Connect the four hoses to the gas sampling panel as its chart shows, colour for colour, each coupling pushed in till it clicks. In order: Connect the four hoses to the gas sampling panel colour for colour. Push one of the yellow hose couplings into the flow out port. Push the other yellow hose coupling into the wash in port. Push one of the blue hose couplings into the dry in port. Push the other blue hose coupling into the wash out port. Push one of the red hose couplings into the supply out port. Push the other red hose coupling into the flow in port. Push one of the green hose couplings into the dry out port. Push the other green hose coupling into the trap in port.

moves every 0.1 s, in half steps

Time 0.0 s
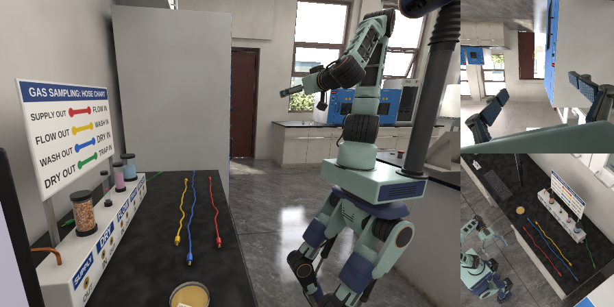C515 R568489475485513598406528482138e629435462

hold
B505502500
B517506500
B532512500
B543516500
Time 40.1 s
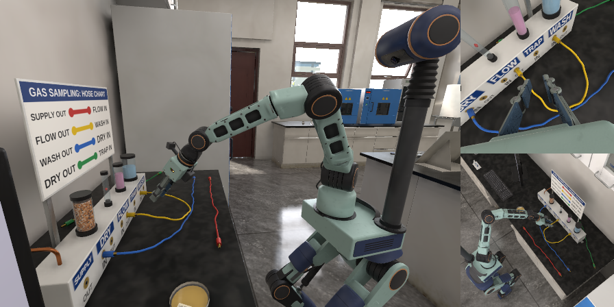C515 R437584435442578524540501592031e557497397

R518504612503530499500
R517504609501528498500
R517504609500528500500
R517504609500528500500
R515504608500528500500
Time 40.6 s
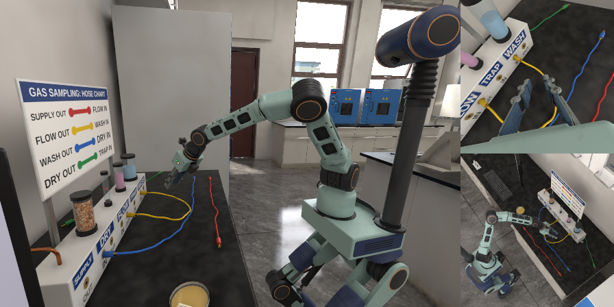C515 R442585465451578539563500578031e550500401

R516504611502530501500
R517504609502528501500
R517504609500528500500
R517506614500528500500
R516506611502528501500
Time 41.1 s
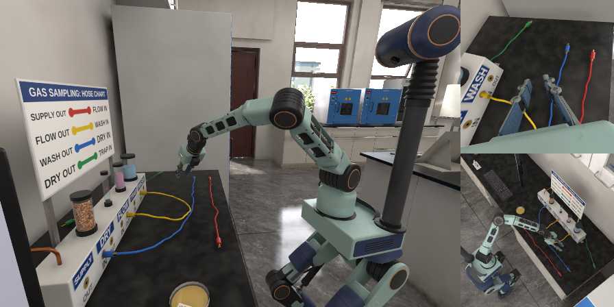C515 R447586496463578551581500558031e539506408

R516504607502528501500e453538534
R518506607500528500500e452542541
R518510607500528500500
R516522602500528500500
R512546590502530501500
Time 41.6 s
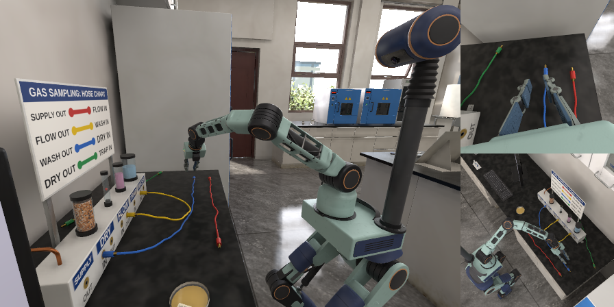C515 R451589525479578559594500534031e525518421

R506562568502530501500
R501560539502522501500
R500546520502514501500
R500522506
hold
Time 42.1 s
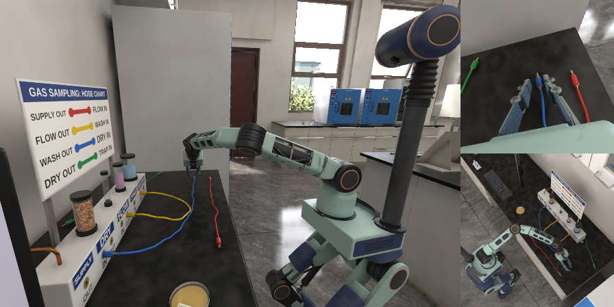C515 R452602535490577563599500516031e517532428

hold
hold
R501508498499500502500
R503514499
R503516499
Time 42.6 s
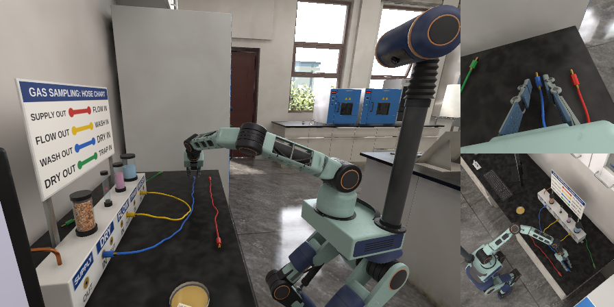C515 R452603535489577562599501516031e517532428

R500516500
R500514500
R502512501
hold
R500506500498502499500
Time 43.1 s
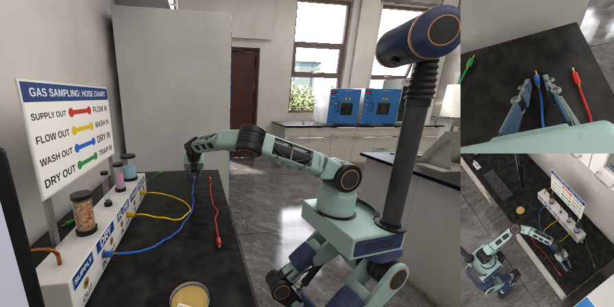C515 R452606535489577563599501517031e517533427

hold
hold
R501504498500502500493
R501502498500504500490
R499502497500502500490
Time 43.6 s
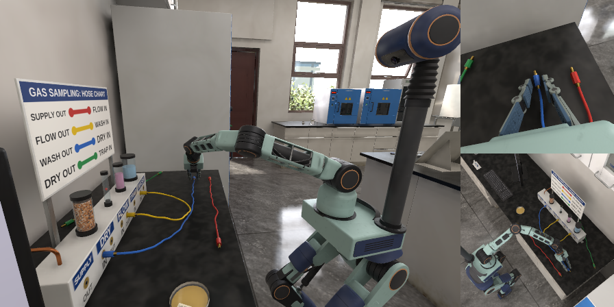C515 R452606535490577563599500515028e517534428

R498502499500500500477
hold
hold
hold
R500498500
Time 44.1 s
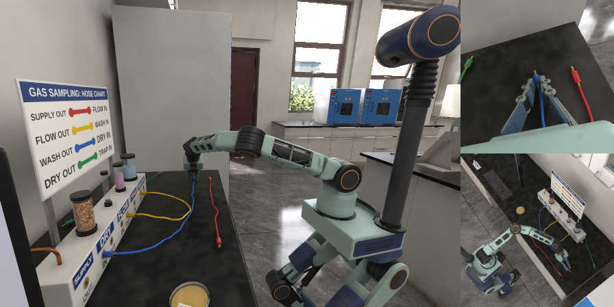C515 R452606535491577563599500514014e517535427

R497486497500492500500
R494472493500484500500
R490456487499476502500
R487448484500468500500
R485444479500466500500
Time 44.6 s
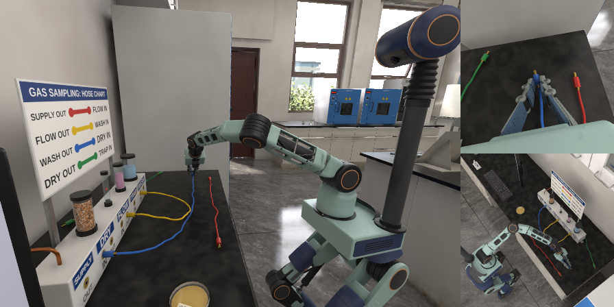C515 R450597533479577560595501532014e522523427

R482450475498466499500
R481458473498466499500e537442511
R478464469500464500500
R476470464500464500500
R477476462500466500500
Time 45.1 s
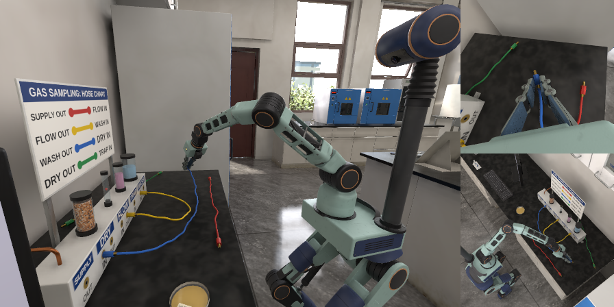C515 R445586524461577550579500561014e532507431

R475480457499464502500
R473486452497464501500
R470492448498466499500
R469498446500464500500
R468500443500464500500
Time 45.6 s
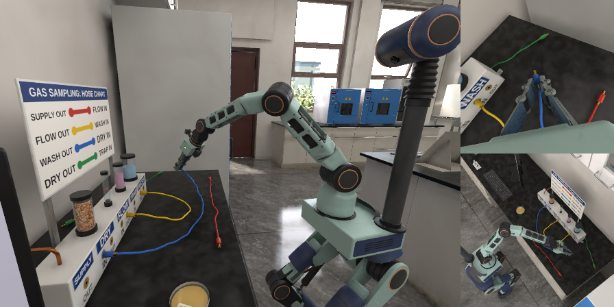C515 R437583511447577534554500584014e540498438

R468504441499464502500
R468506443497464501500
R469508446498464499500
R468510447500464500500
R467516449499464502500
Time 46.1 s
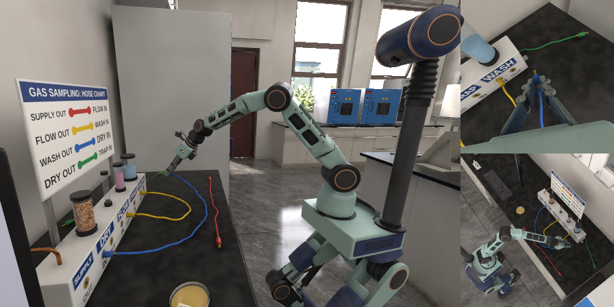C515 R428585495438577514523500597014e542497447

R468522456497464501500
R468530463500464500500
R469540470500468500500e476534537
R470542479499472502500e473540534
R469532485497480501500e474538526
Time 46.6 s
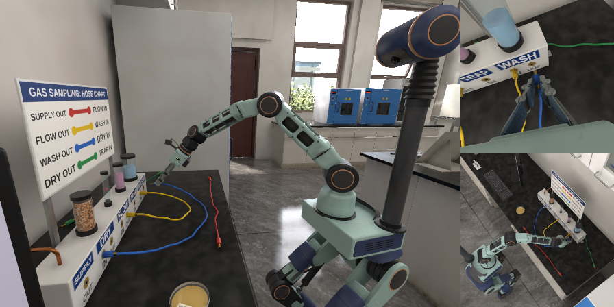C515 R419594486437577494491500600014e537505457

R471518492500490500500
R480508496500496500500
hold
hold
hold
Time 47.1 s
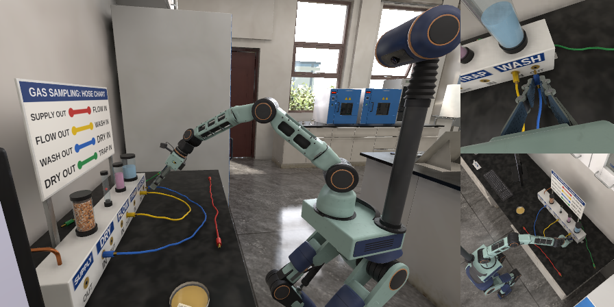C515 R415596485437577491486501599014e533509459

R499500502500498500500
R497502503500496500500
R494502504
R493500501
R492500499
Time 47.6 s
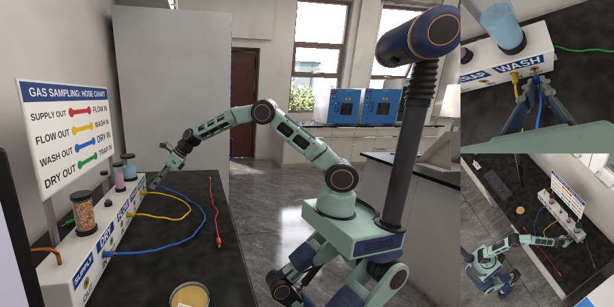C515 R414596485437577490485501599014e533511460

R491500496
R488500497502500501500
R488500497
hold
R494498498
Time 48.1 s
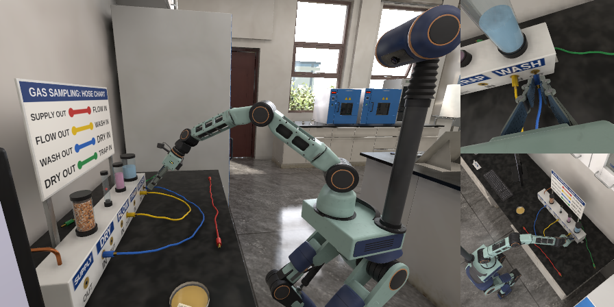C515 R412596485437577491485500599014e531512459

hold
hold
R491498496
R484498496498500504500
R481498494
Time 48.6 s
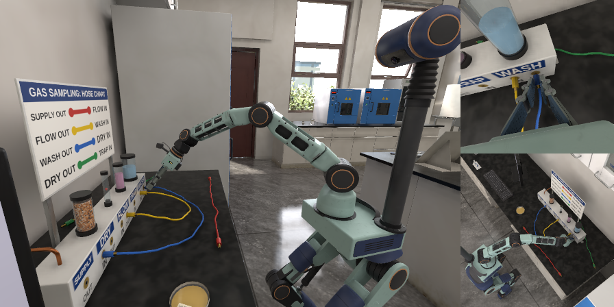C515 R410596485437577490485500599014e530513459

R481498494
R479496493500500504500
R479496493500500506500
R478496491
R483496493
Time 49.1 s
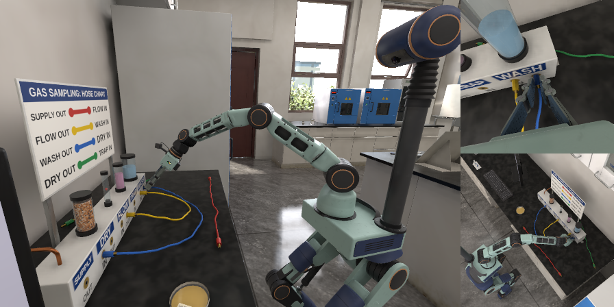C515 R409596484437577490485500599014e529515459

R482496492
R483496493
R489496495
R494498498499498502500
R500498500500498500500
R504500502500500500500
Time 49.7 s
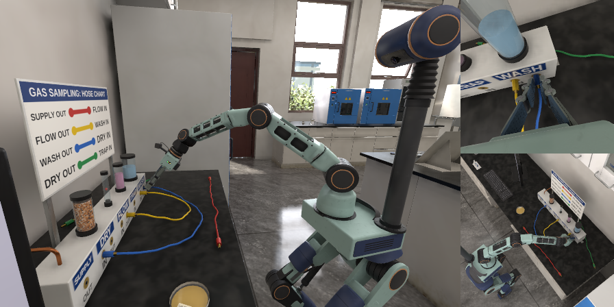C515 R409596485437577490485500599014e529515459

hold
R504500502
hold
hold
R506500502501500498517
hold
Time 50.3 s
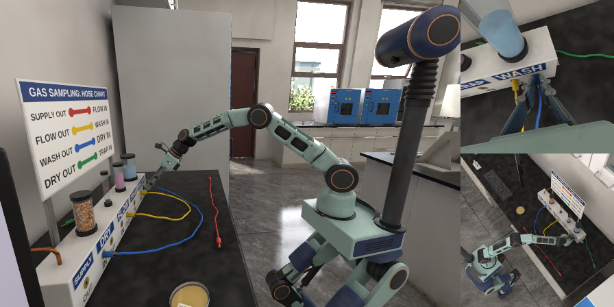C515 R409597485437577490485500599017e530514459

hold
hold
hold
hold
R503488499
R511466500
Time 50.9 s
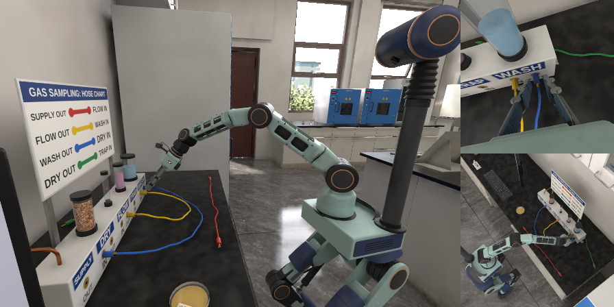C515 R410596485437577490485500599031e530514459

R526442496500496500500
R540428487500490500500
R555440467500482500500
R566472446501472498500
R571498430499464497500
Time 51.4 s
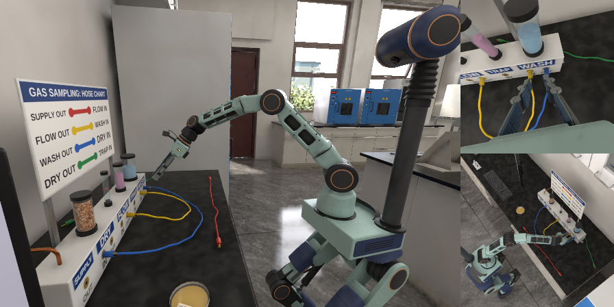C515 R422582478439577483472499596031e542500458

R572506426499462497500
R573506424500462500500
R576506423500460500500
R576508423499460497500
R573508424499462497500
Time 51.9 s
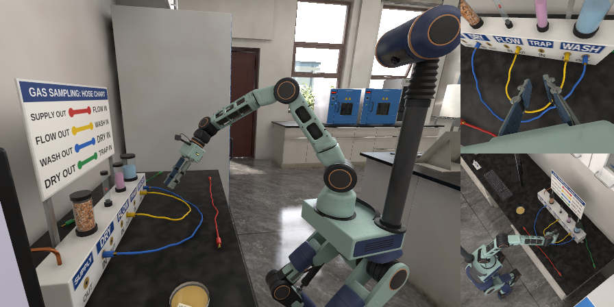C515 R443583458449577463440499580031e553492459

R573506424499462497500e525482487
R575506425501462498500
R572508426501462498500
R573506424501460498500
R575506425499460497500
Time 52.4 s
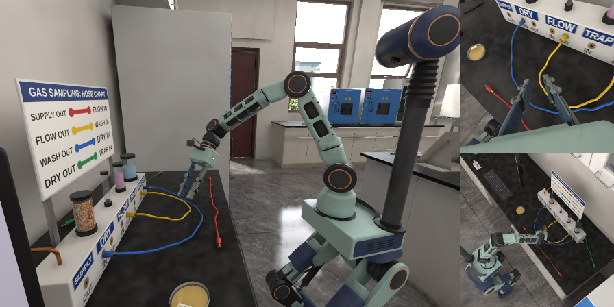C515 R463585437465578448416498555031e561487455

R575506425499462497500
R572506426500462500500
R575506425500462500500
R572510426501462498500
R565518434501462498500
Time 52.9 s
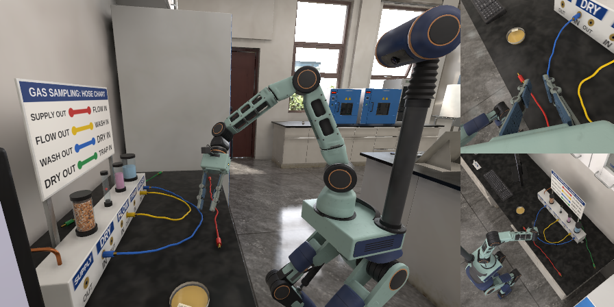C515 R483587417485578440402498522031e566483451

R553534440499462497500
R539550449499462497500
R524558464501468498500
R512554477500474500500
R505536489500484500500
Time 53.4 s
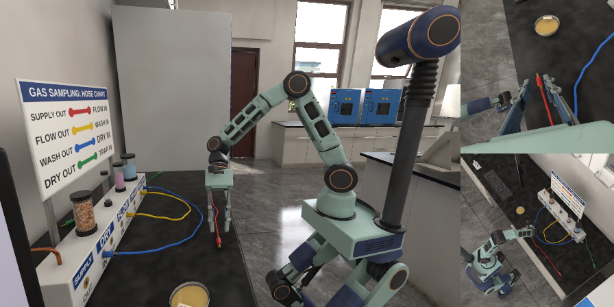C515 R493599405506578438400500490031e556489452

R500516496
hold
hold
hold
hold
R498506499
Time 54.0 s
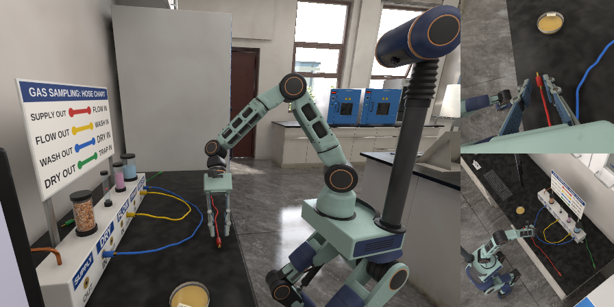C515 R493601404507579439401500488031e554490452

R496514498
R496518498
R498516499
R500514500
R500512500
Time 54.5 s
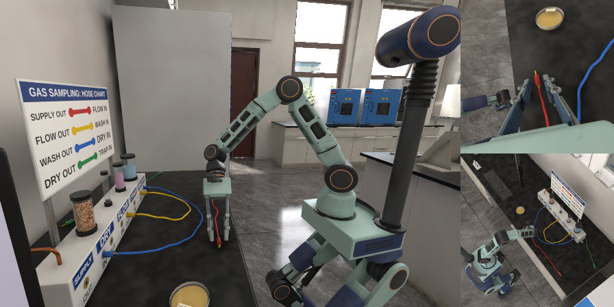C515 R492606404508578438401500488031e551492453

R499508502
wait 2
R500502500500500500493
R500500500500500500490
R500500500500500500490
R500500500501500503476
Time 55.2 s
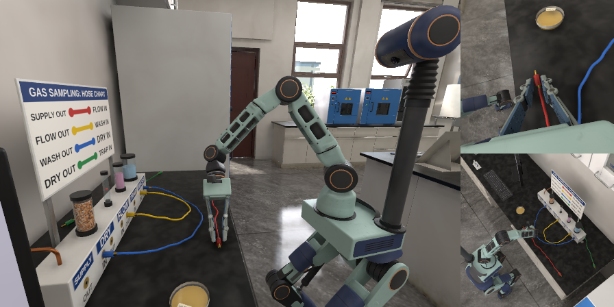C515 R492606404508578438401500488021e551492453

hold
R500500500500500500500
hold
R500498500500502500500
R495484496500508500500
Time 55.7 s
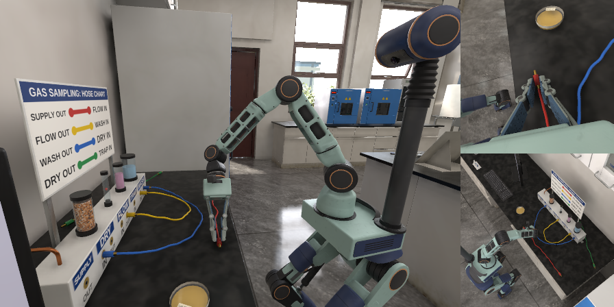C515 R492606404507578438401500488014e551492453

R490468492500516500500
R484452487500524500500
R477442482500530500500
R473442476500534500500
R469448472498536499500
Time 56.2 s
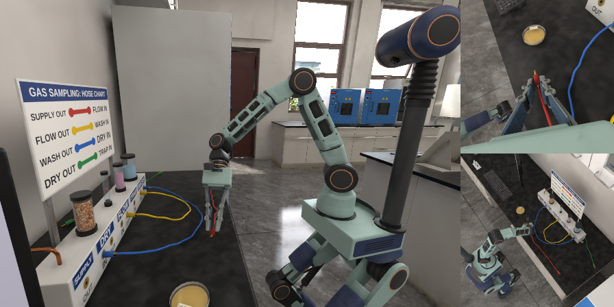C515 R488595401494579439400500509014e562485448

R466456468498536499500
R463464465499536502500
R458472461499536502500
R455478457500536500500
R452486454500536500500
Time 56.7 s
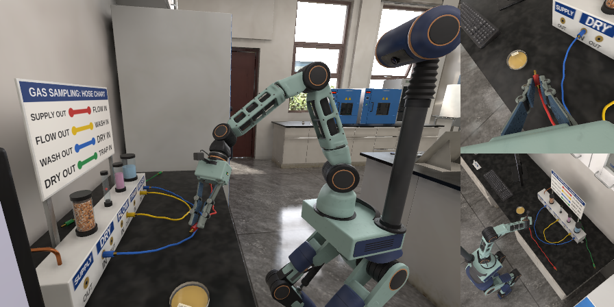C515 R476584390472579445411500545014e568481441

R451494451499536502500
R447500450499536502500
R446502449500536500500
R445502446500536500500
R447504445499536502500
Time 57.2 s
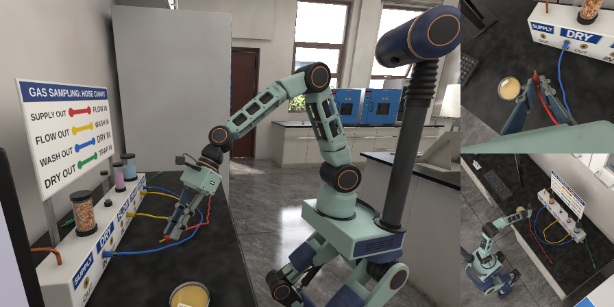C515 R462583376456579457431501572014e563484431

R447506445499536502500
R446506447501536503500
R447510450502536501500
R447514451500536500500
R448522459499536502500
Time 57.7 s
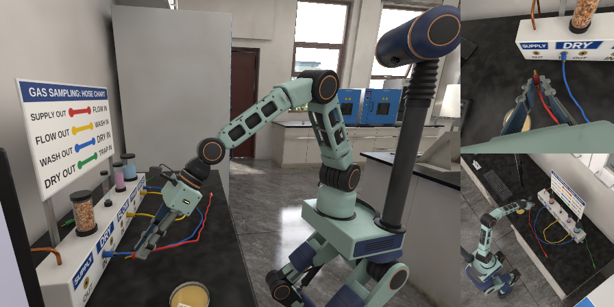C515 R447586362444579474458501591014e559491407

R452532465501536503500
R456540471501534503500
R459544478501530503500
R462534488501520503500
R468520493500510500500
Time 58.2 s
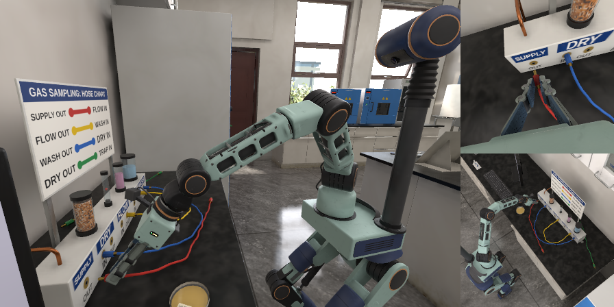C515 R436595355439578490484500599014e556508384

R481508499
hold
hold
hold
R493502497500504500500
